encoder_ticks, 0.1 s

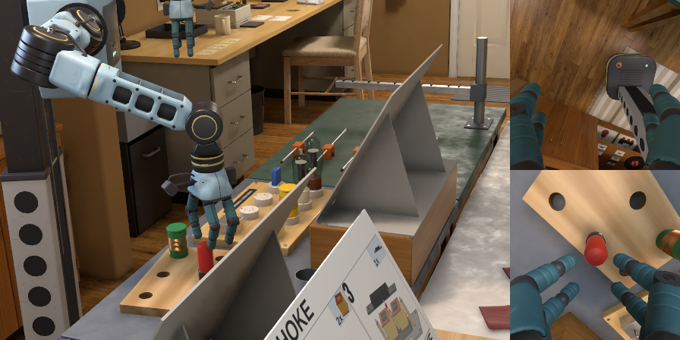R joints 43 98 -68 99 -87 65 62, 359 -520 105, 0 0 -100, -48 88 0, 38, tips 18 -27 131, 19 27 131, -19 27 131, -19 -27 131. L joints 89 106 -68 146 -73 101 -47, 273 341 284, 0 0 -100, 1 -100 0, 112, tips 19 66 131, 19 -66 131, -19 -66 131, -19 66 131. Torso joints 759. Base. Camera 436 -1952 754, 1 94 -34, 100 -2 -5
2540,3166,1279,3171,1063,2785,2755,38,18,-27,131,19,27,131,-19,27,131,-19,-27,131,3065,3253,1272,3714,1220,3199,1510,112,19,66,131,19,-66,131,-19,-66,131,-19,66,131,759,0,0,2048

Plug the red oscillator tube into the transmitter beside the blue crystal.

2517,3138,1261,3150,1048,2745,2760,38,18,-26,131,19,27,131,-19,27,131,-19,-26,131,3065,3253,1272,3725,1220,3199,1510,112,19,66,131,19,-66,131,-19,-66,131,-19,66,131,759,0,0,2048
